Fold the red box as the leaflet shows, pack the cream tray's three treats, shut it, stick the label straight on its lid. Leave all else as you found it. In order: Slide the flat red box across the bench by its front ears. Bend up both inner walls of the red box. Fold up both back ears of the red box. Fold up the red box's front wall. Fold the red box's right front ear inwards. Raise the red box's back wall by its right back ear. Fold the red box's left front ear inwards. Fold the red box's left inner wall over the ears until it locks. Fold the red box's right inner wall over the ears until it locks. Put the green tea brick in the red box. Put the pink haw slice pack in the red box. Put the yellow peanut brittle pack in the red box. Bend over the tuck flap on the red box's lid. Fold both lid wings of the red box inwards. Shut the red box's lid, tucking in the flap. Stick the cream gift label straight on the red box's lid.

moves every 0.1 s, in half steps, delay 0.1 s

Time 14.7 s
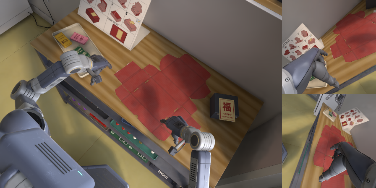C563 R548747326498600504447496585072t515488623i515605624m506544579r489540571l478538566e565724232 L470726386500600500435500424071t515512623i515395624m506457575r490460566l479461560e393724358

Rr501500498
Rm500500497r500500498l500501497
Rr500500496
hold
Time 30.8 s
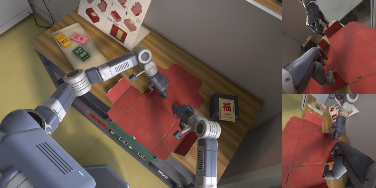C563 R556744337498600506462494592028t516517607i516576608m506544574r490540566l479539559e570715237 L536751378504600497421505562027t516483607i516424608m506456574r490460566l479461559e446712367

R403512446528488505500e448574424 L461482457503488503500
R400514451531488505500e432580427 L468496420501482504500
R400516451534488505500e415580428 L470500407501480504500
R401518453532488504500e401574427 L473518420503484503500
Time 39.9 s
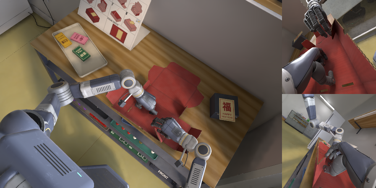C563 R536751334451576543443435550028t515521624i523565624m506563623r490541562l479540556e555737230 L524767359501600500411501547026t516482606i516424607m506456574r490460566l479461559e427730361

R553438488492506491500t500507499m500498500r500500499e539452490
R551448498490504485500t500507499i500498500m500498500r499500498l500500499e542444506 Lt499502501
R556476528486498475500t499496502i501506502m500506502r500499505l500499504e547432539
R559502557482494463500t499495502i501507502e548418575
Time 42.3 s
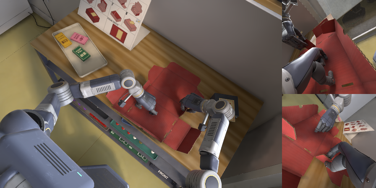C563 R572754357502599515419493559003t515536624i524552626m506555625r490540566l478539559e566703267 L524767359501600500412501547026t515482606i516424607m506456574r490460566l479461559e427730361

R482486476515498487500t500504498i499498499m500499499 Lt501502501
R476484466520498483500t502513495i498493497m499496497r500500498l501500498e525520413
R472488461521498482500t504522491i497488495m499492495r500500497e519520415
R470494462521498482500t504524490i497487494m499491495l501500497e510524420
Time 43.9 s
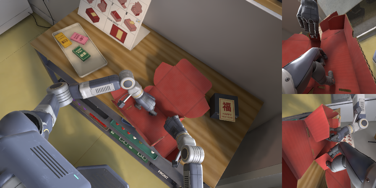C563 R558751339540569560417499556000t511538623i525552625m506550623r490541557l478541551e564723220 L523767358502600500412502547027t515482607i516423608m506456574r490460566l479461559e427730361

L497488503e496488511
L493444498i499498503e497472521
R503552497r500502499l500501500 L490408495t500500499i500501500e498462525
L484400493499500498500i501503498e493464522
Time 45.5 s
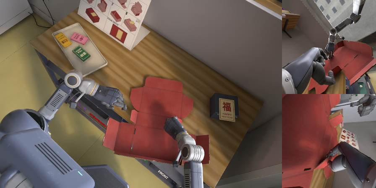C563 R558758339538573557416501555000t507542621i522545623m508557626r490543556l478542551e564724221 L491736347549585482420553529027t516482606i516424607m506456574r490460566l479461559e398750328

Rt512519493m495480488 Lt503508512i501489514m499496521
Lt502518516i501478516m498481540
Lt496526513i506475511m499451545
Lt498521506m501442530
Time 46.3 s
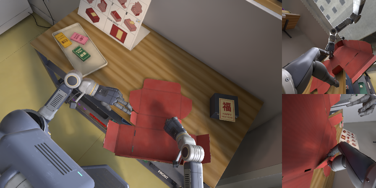C563 R558758339538573557416501555000t507542622i523545623m508557626r490543556l478542551e564724221 L492736347550585482420553529096t516511623i523396625m506397625r490460566l479461559e398750328

Lt499497501i500504501m500503500
L504504499501496502500t500495501
Rt515519492i500499500m497479487 L511508498505490503500t500496501i500506501m500504500
L515510495508488503500t500494501i500505500m500504500
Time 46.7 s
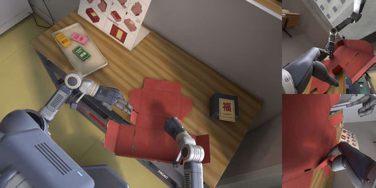C563 R558758339538573557416501555000t507542622i523546623m507557626r490543556l478542551e564724221 L492736347549585484419552528095t515508624i523399626m507398625r490460566l479461559e398750327

L515510495507490505500t500494500m500504500
Ri499500500m497478486 L514510498507490505500i500503500m500505500
L514510498508490506500t500496500i500504500m500505500
Rt516519492m497479487 L513510497510488505500t500495500m500505500
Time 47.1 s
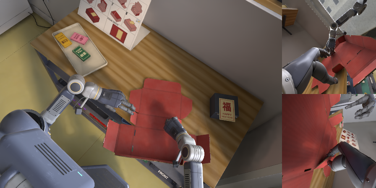C563 R558758339538573557416501555000t507542622i523546624m507557626r490543556l478542551e564724221 L496739347547588492415547524083t515502624i523404626m507403625r490460566l479461559e400752325

L513510497508488503500t500495500i500504500m500505500
L515508495508488503500t500495500i500504500m500505500
L515510495507490505500t500495500m500505500e503500497
L514510498507490505500t500495500i501504500m500505500
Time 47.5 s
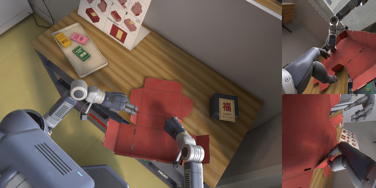C563 R558758339538573557416501555000t507542622i522547624m507557626r490543556l478542551e564724221 L499741347544590502412543519072t515496624i523409626m506409625r490460566l479461559e402753323

L511512498507490505500i501504500m500505500
L511510498505492503500t500496500m500505500
L509510498504494502500t500496500i500504500m500505500
L507512499503496500500t500496500i500504500m500505500
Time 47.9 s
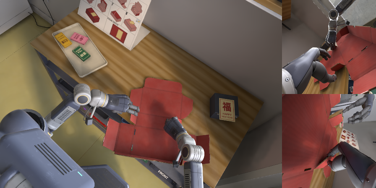C563 R558758339538573557416501555000t507542622i522547624m507557626r490543556l478542551e564724221 L502744347541591509409539515062t515491624i524414626m506415625r490460566l479461559e403753322

L507510499t500496500i500504500m500505500
L506510500t500496500i500504500m500505500
L504512499t500496500i500505500m500505500
L503512500t500496500i500505500m500505500
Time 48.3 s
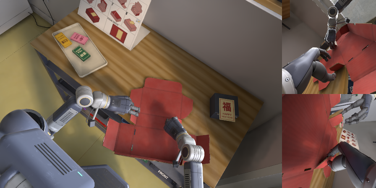C563 R558758339538573557416501555000t507542622i522547624m507557626r490543556l478542551e564724221 L504746347541591510409539514052t515487624i524419626m506421626r490460566l479461559e404754320

L503512500t500496500i500505500m500505500
Rt517519492i501500500 L504512502t500496500i500506500m500505500
L506512500t500496500i500506500m500505500
L504512499t500496500i500506500m500505500
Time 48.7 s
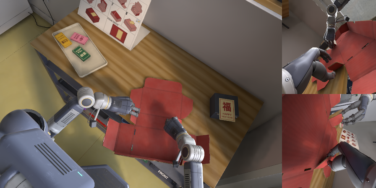C563 R558758339538573557416501555000t507542622i523547624m507558626r490543556l478542551e564724221 L505749348541591510409539514041t515482624i524425626m506427625r490460566l479461559e405755318

L503512500t499496500i500506500m500505500
L503510500t499496500i500506500m500505500
Rt517519492i500501501m498480488 L503510500t500495500i500506500m500505500
L504512502t500495500i500506500m500506500
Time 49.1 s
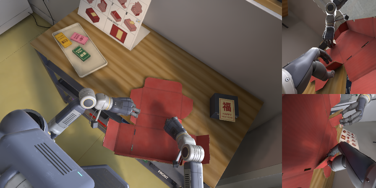C563 R558758339538573557416501555000t507542622i523547624m507558626r490543556l478542551e564724221 L506751348541591510409539514029t515478625i524433626m506433626r490460566l479461559e406756316

L504512502t500495500i500506500m500506500
Ri499498499 L502508499t500495500i500506500m500506500
Lt500495500i500506500m500506500
Lt500495500i500507500m500506500
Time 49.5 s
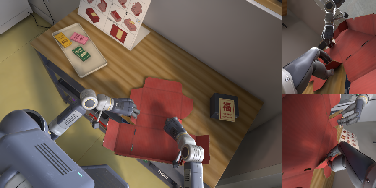C563 R558758338538573557416501554000t506542622i523547625m505558627r490543556l478542551e564724221 L507754348541591510409539514016t515472625i524440626m506441626r490460566l479461559e407756314

Rt520519493i497492496 L500498500t500495500i500507500m500506500
Lt500495500i500507500m500506500
Lt500494499
Rt521520491 Lt500494500i499503499m500503499
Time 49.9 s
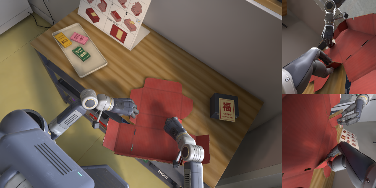C563 R558758339538573557416501554000t506541622i521545623m504557626r490543556l478542551e564724221 L507753348541591510409539514003t515466625i524448626m506447626r490460566l479461559e407756315

Lt500497500
L497500500t501492497i498506498m499505497r500499499
R503500503497500503500i500495497 L499502508500504503500t502483493i497511496m499510495r500500497l500500498
R505498509493502504500 L506500519502508506500t503475489i496515494m499513493l501500497
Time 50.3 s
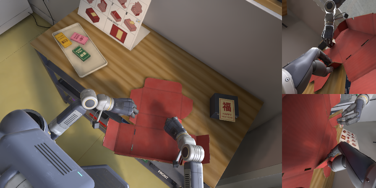C563 R558758339538573557416501554000t506541622i521545623m504557626r490543556l478542551e564724221 L507754348541591509409539515000t515463624i524449626m506449625r490460566l479461559e407756315

R509496513490504506500 L512498532502510509500r500500497
R512494516488504508500 L514498538502512509500r500500497l501499497
R514492520485504507500 L518496543502514509500r500500497
R515492521484504509500 L521496546502516511500r500500497l500500498
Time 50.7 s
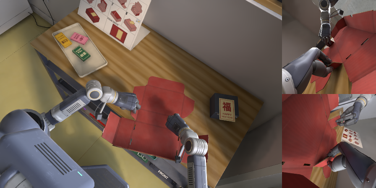C563 R560757341536579549417503556000t508541622i522546623m504557626r490543556l478542551e567720226 L509754355535593508408533523000t515463624i525451625m505451625r490460562l479460556e405750332

R517492523482504510500 L522496550503518513500r500500497l500500498
R518492521482506513500 L524496553506520513500
R518490521482506513500e512468551 L526496554506520513500t502475489r500499497l500499498
R518490521480506514500t517520492i497491496m501482489e509468553 L526496554506520513500
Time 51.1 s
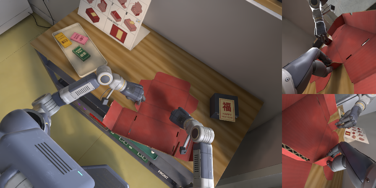C563 R564755345530588537419504558000t510541622i523548624m504555625r490543556l478542551e570714236 L515753367526596506410523537000t515463624i525451625m505450625r491460559l479460553e410739351

R517492520482506516500e504472554 L527496553509518513500
R517494520483504514500t515520492i497488495m501484490 L527498550509518513500r499499499l500499499
R516494518485504513500 L526498546508518512500
R513496515486506515500 L525498542508518509500
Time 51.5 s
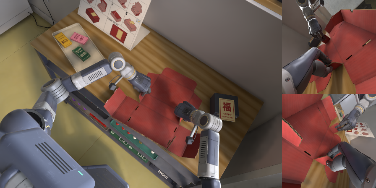C563 R567754349521595524420503560000t512539623i525550625m505552623r490543556l478542551e572708247 L521753379517598507414511550000t515463624i525451625m505450625r490459557l478459552e421727363

R510496512486504515500t512522491i493487494m501488493 L521498537508516509500r500499499l500499499
R509498511489504512500 L517498533508514509500
R506498510491504511500t511523490i494485492m502490494 L515498527507512508500
R505496506494502508500i500486493m503491495 L513498518504508505500
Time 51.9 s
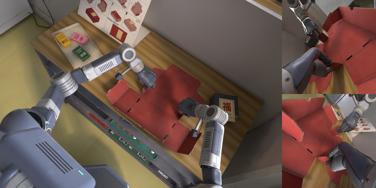C563 R569754352512598514422501562000t512538624i519551625m502551622r490543556l478542551e570705255 L525753387511599511420502561000t515463624i525451625m505450625r490458556l478458551e432718368

R501496502495500504500 L506498510504504502500
R499498498t509524490m498490495 L500498503
Rt508523490i497484493m500491495 L499498498
hold
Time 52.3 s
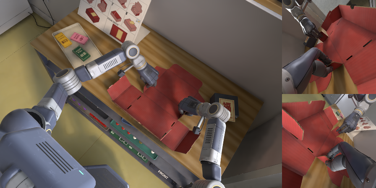C563 R570753353510599512422500562000t514538624i523551625m506550622r490543556l478542551e570704258 L527753389510599512422500563000t515463624i525451625m505450625r490458556l478458551e436715369

hold
Rt506523490m500492496
hold
R499496496500500500500
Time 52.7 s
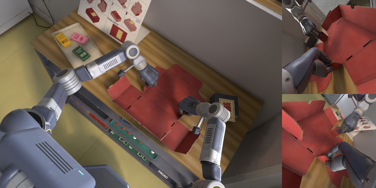C563 R570753353510599512422500563000t514538624i526551626m507550622r490543556l478542551e570704258 L527753389510599512422500563000t515463624i525451625m505450625r490458556l478458551e436715369

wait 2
Rt504524490m498493497 Li495514494r500499500
hold
R497500497500500503500 L496498498500500500500t501486495i497508497m500506497
R499502496501502504500 L496498498497500497500t500499500i501501500m500501500r500501500
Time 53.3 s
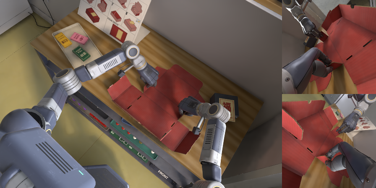C563 R570753353510599512422500563000t514538624i526551626m507550623r490543556l478542551e570704258 L527753389510599512422500563000t515463624i523451625m505450625r490457556l478458551e436715369

R500506494504502505500t504524490i493484492m498494497 L497498497495500494500t500501500i501498501m500499500
R500508494504502505500 L500498494493500492500t500502500i501497501m500497500
R500508497501502504500 L503496492491502487500t500502499i501493501m500496499e496506498
L509494489486504480500t500506500i500490500m500491500r500500502l500501501
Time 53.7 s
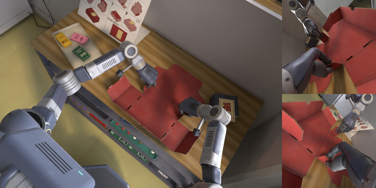C563 R570753352507599515423496564000t513538624i523551625m506550623r490543556l478542551e570706256 L527752389514599509422505563002t515466624i524449626m505448626r490458556l478458551e435717368

R499508498 L515496487482504476500t500514500i500484500m500483500r500501504l500501503
R499508498500500500500t505524490m500495498 L520498480479506476500t500521500i501479499m500477500r500501503l501503504
L521500479479506476500t500523500i500475499m501476500r500501506l501502505
L521504479482504476500i499482499l500501502
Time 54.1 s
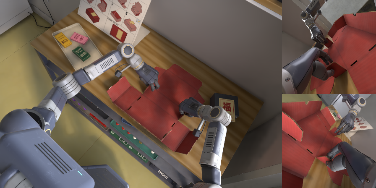C563 R570754352506599515424495565000t512538624i523550625m506551623r490543556l478542551e570706256 L530751385530595495427526563030t515478624i525434626m505432625r490459559l478459553e435721366

L518508482482504476500r500500504l500500502
L517512483482504476500t501504500l500500502
Rt504524490m500496499 L515514484482504479500t501503500r500500502
L512516487484504482500r500500502
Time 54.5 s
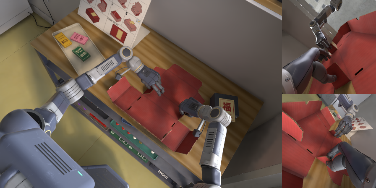C563 R570754352506599515424495565000t512538623i523550625m506551623r490543556l478542551e570707256 L535753381546587481436547560063t515494624i524416625m506416625r490460564l478461557e438726362

L511516488488504484500l500500502
L509514489492502488500t500499500
L506510492495502494500t500499500l501500501
L503508492t501499500
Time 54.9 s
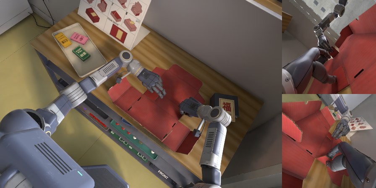C563 R570753352506599516424495565000t511539623i523550625m506551624r490543556l478542551e570707256 L538755378556578472444560557064t515496624i524416625m506416625r490460566l478461559e441728359

Rt503522490 L501498492
L492482494501498504500
L479468494507498508500t501502500
L464466492512498514500e455502512
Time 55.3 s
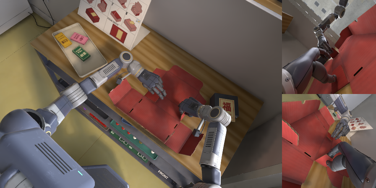C563 R570754352506599516424495565000t511540623i523551625m507553624r490543556l478542551e570707256 L538754377555578472444560557062t515493624i524416625m506416625r490460566l479461559e440729359

Rt503520491m499492496 L459474474514496522500
L467486444517492535500t499499500
R500500497497500503500 L478498422518490543500t499496500
R500494497492500507500 L483510419518490545500
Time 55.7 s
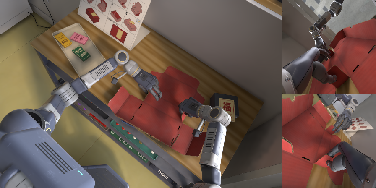C563 R570754352506599515424495565000t510541622i522550625m507554625r490543556l478542551e570707256 L530749371541589483432543560063t515495624i524416625m506416625r490460566l479461559e430731360

R500490500489498509500 L487522432516490547500e504476517
R500492503489498509500 L493536448514492544500e521470519
R498496501489500509500 L497542466510494533500
R500498500489500509500 L497538481506496519500
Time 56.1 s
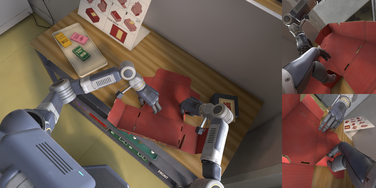C563 R570753352501600509424495564000t509541622i522548624m507555625r490543556l478542551e569705260 L527755357509600497419509558060t514491624i524416625m506416625r490460566l479461559e430727363

R499496498488498510500i497487494m499489496 L498530491502498509500t501498500
R496496498487498509500 L499528496
R493494495488500508500t506519492i497488494 L497528497
R491492492489498509500t506520492i495490495 L496532498
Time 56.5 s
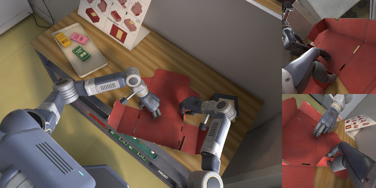C563 R570753352494600501423495564000t509541622i525547624m507555625r490543556l478542551e566702267 L526761355500600500417500557060t515492624i524416625m506416625r490459566l479461559e432727363

R492492494491498508500 L497536500
Lt501496501
Lt502494501i499500500r499501501
Rt507522491m498492496 Lt502493502
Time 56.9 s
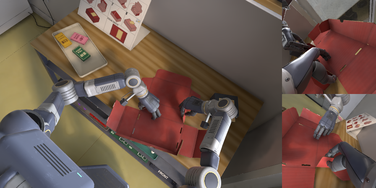C563 R569752350490599496423495564000t509540622i526547624m507553625r490543556l478542551e565701270 L526762355500600500418500557062t514494623i524417625m507417625r490459566l479461559e432727362

Li499499501
L494530502t501496501i499506501m500504501r500501500
R494496502 L493520504t501499500
R494498502t508522491i494489494 L491510505i500505500m500505500
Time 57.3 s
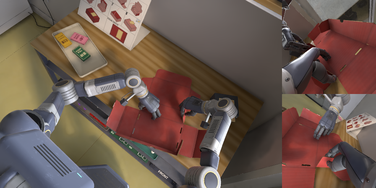C563 R569752350490599496423495564000t509540622i526547624m506554625r490543556l478542551e565701270 L526762355500600501418500557061t514494624i524417626m506417625r489460566l479461559e432727362

R496498501 L490498506m500505500
R496498498498500501500 L488488508500498497500i500506500m500505500
L487482509500492494500i500506500m500505500
L484480509502488493500i500506500m500505500e476500502
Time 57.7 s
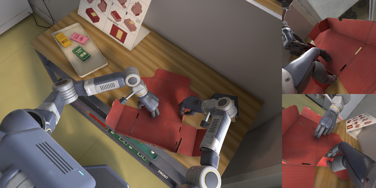C563 R569752351489599496423495564000t509540622i526547624m506554625r490543556l478542551e565701270 L525761356499600501417499556056t515494624i524422626m506423625r490460566l479461559e431727363

L484480512505488493500i500507500m500505500
Rt508522491i493488494m500491496 L485482513505488493500i500507500m500505500
L485484513503488495500i500507500m500505500
L486484515505488493500i500507500m500505500
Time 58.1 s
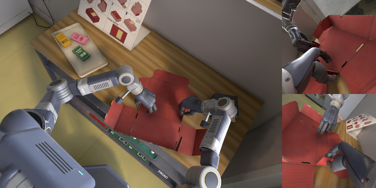C563 R569752351489599495423494564000t509540623i526547624m506554625r490543556l478542551e565701270 L522757359504600503413502549048t515493624i524431626m506429625r490460566l479461559e425728363

L486486517505488493500i500507499m500505500
L490488519505488493500i500507499m500505500
L494492521506488495500i500506500m500505500
L497494524505486496500i500504500m500505500
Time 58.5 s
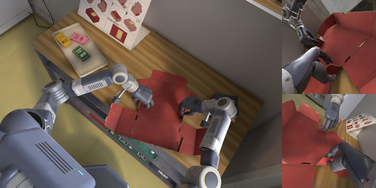C563 R569752351489599495423495564000t509540623i525547624m508554625r490543556l478542551e565701270 L520754363508599507409505540040t515493624i524439625m506435625r490460566l479461559e421729362

Rt509522491 L498496523503488495500i500505500m500505500
L500496518503490495500i500506500m500505500
Lm500505500
Li499504500m500505500
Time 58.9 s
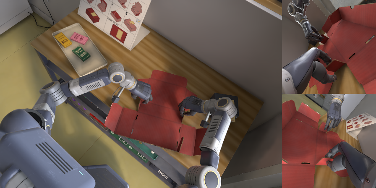C563 R569752351489599495423495564000t510540623i525547624m508554625r490543556l478542551e565701270 L519753368511599511406507532034t515493624i524445626m506441626r490460566l479461559e419730361

Ri494487493 Lm500506500
Lt500491500i499502499m500502499
L499500498t500480499i498507497m499505497r500499498l500500499
Lt500489500i501500500m500502500r500499500l500500501
